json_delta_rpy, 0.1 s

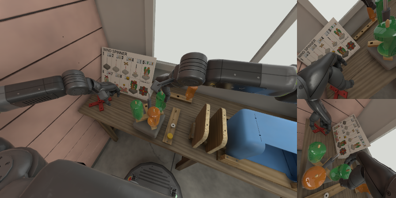R 416 55 996, 0 -3 -100, 72 69 -2, 48, tips 15 14 124, 23 77 125, 6 77 125, -10 43 56, -22 42 50. L 385 306 922, 0 1 -100, -97 26 0, 35, tips 15 -12 124, 15 -81 125, 6 -44 74, -10 -40 66, -22 -39 59. Base. Head 16 48. Camera 91 23 1367, 60 18 -78, 27 -96 -1

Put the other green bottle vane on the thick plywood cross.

{"right": {"grip": 0.34}}
